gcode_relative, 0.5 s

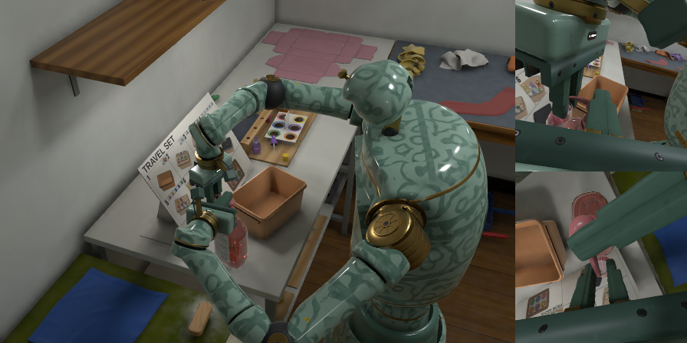R 525 13 986, -1 1 -100, 54 84 0, 16. L 484 43 1024, -21 -96 -18, -98 22 0, 0. Base. Camera 276 1003 1898, 10 -77 -63, -99 -12 -2

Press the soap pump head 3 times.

T1 G91 G1 X0.0 Y0.0 Z0.0 A0.0 B0.0 C0.0 S0.0
T2 G91 G1 X-0.2 Y0.1 Z-13.2
